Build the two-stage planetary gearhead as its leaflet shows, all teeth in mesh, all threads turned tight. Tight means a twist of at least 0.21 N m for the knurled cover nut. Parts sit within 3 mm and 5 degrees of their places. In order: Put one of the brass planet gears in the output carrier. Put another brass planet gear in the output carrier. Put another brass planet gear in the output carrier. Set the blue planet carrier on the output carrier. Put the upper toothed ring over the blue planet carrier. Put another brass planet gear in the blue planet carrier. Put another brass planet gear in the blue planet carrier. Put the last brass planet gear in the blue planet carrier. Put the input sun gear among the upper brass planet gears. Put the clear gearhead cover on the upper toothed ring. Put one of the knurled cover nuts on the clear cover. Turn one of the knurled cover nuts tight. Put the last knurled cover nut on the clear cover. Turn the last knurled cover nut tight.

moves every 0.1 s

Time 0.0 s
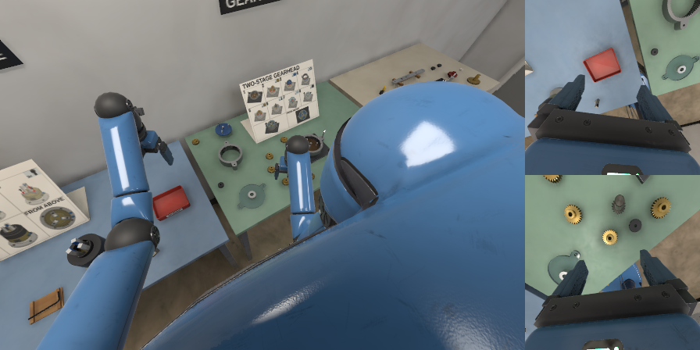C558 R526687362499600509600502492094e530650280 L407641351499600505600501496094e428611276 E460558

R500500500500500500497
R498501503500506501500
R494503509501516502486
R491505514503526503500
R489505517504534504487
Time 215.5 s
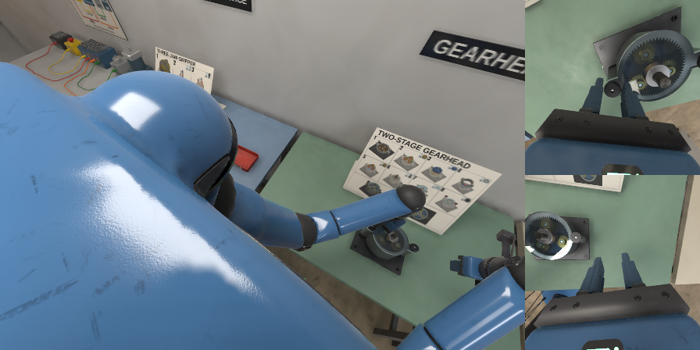C557 R641659272528593522592480467034e569643216 L599685311500600500547500412034e522636291 E552557

hold
L499500499500476500500
L499500499500452500500
L500500500500444500500
L500499500500443500500
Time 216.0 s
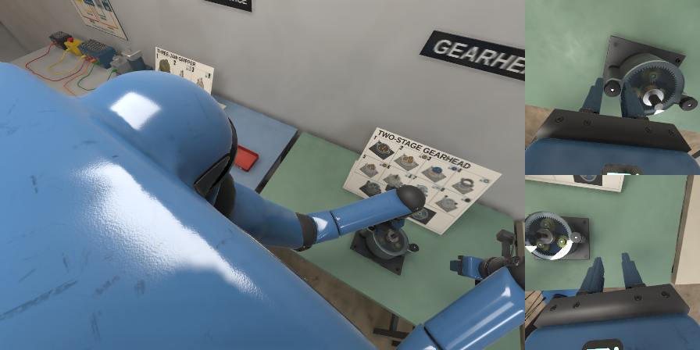C557 R641659272528593522592480467034e569643216 L599685311500600500592500462034e522636291 E552557

L500499500500442500500
L500500500500442500500
L500500500500443500500
L499500500500443500500
L499500500500443500500
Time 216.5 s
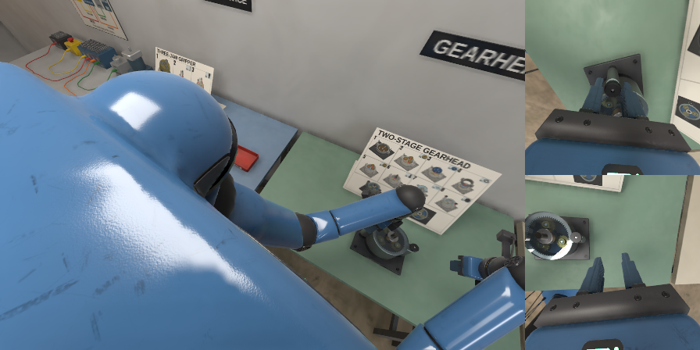C557 R641659272528593522592480467034e569643216 L598685311500600500576500565034e522636291 E552557

L500500500500443500500
L500499500500443500500
L500499500500443500500
L500500500500442500500
L500500500500442500500
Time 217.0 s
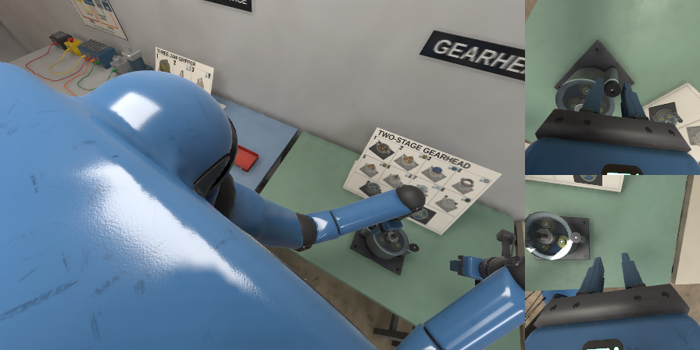C557 R641659272528593522592480467034e569643216 L598685311500600500477500597034e522636291 E552557

L500499499500443500500
L500499499500443500500
L500500500500443500500
L499500500500443500500
L499500500500443499500
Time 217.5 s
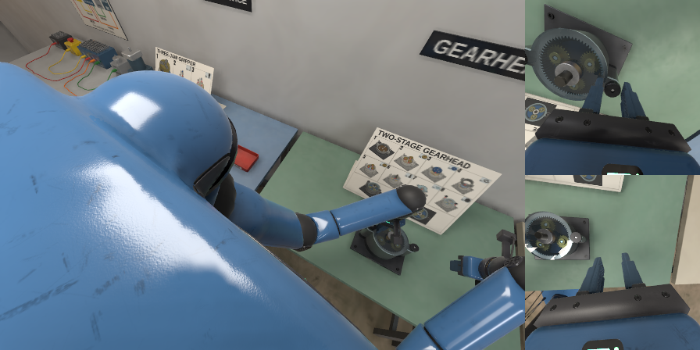C557 R641659272528593522592480467034e569643216 L598685311500600500403500525034e522636291 E552557

L500500500500443499500
L500500500500442500500
L500499500500442500500
L500499500500443500500
L500500500500446500484
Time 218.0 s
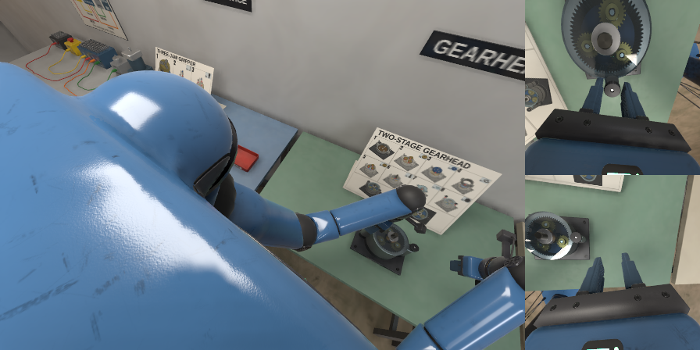C557 R641659272528593522592480467034e569643216 L599685311500600500433500426034e522636291 E552557

L500500500500460500500
L499500500500477500500
L499499500500490500500
hold
hold
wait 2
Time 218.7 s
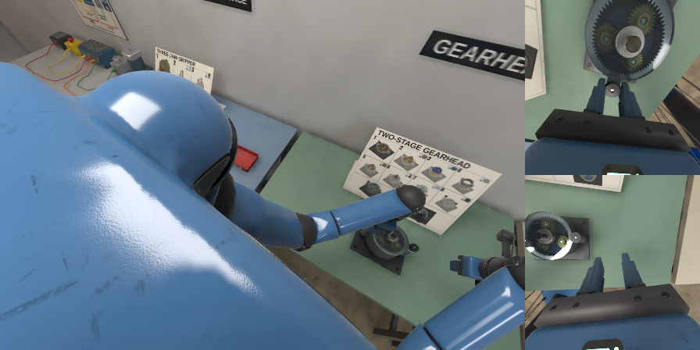C557 R641659272528593522592480467034e569643216 L598685311500600500459500409027e522636291 E552557

L499500500500524500500
L499500500500549500500
L499500500500557500500
L499500500500557500500
L499500500500557500500
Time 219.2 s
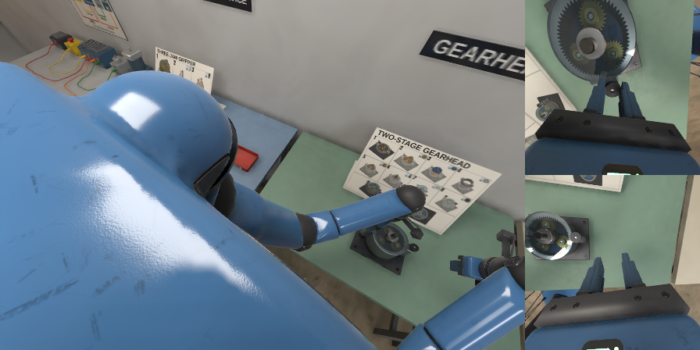C557 R641659272528593522592480467034e569643216 L598685311500600500406500466027e521636291 E552557

L499500500500557500500
L499500500500557500500
L499500500500557500500
L499500500500557500500
L500500500500558500500
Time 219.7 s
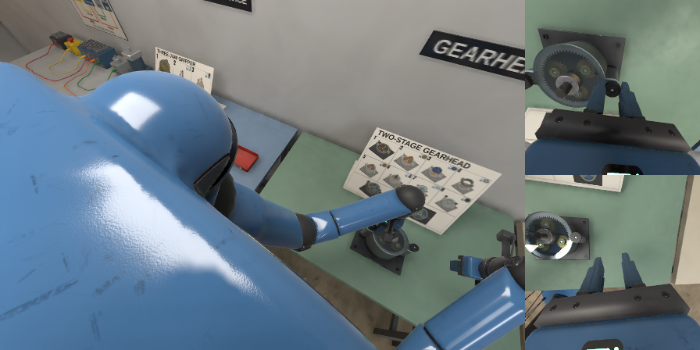C557 R641659272528593522592480467034e569643216 L598685311500600500419500559027e521636291 E552557

L500500500500558500500
L500500500500557500500
L500500500500557500500
L500500500500557500500
L500500500500558500500
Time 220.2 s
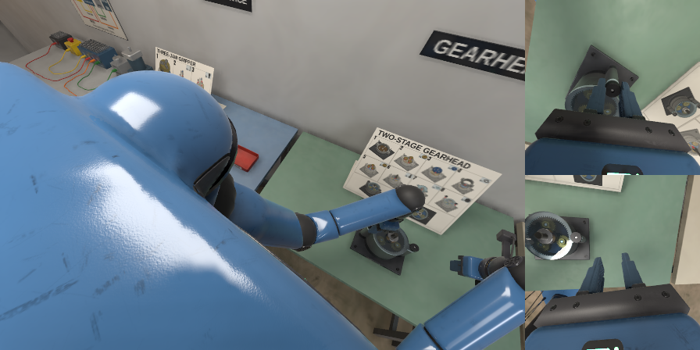C557 R641659272528593522592480467034e569643216 L598685311500600500526500597027e522636292 E552557

L500500500500558500500
L500500500500557500500
L500500499500557500500
L499500499501557500500
L499500499500557500500
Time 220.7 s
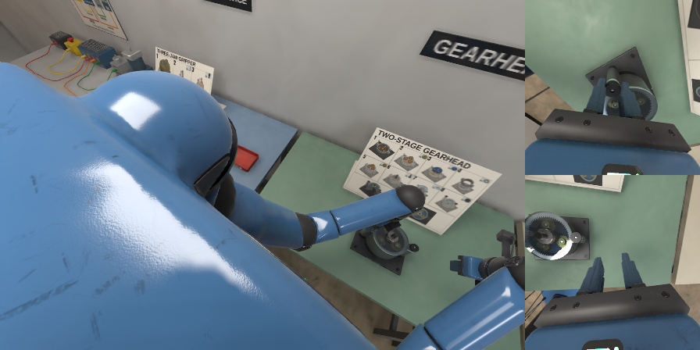C557 R641659272528593522592480467034e569643216 L598685311500600500598500522027e522636291 E552557

L499500499500558500500
L499500499500558500500
L499500499500557500500
L499500499500554500510
L499500499500540500507
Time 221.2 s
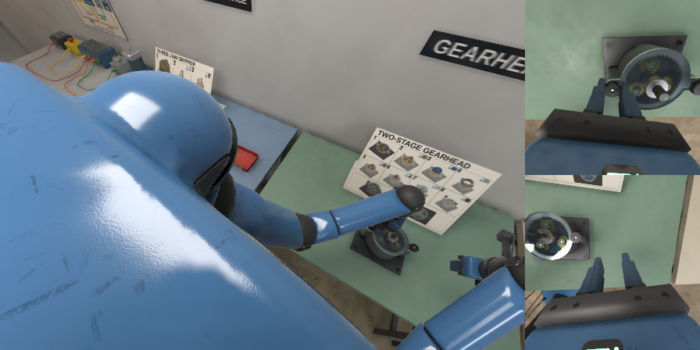C557 R641659272528593522592480467034e569643216 L598685311500600500565500424027e521636291 E552557

L499500499500524500500
L499500499500510500500
hold
L500499500500500500500
hold
hold
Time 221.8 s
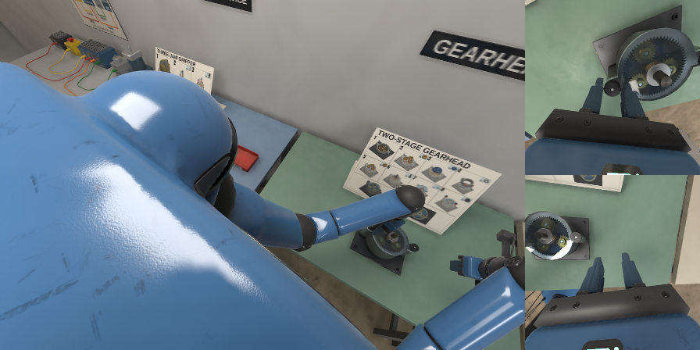C557 R641659272528593522592480467034e569643216 L598685311500600500547500412034e521636291 E552557

hold
L500500500500477500500
L500500500500454500500
L500500500500446500500
L500500500500446500500
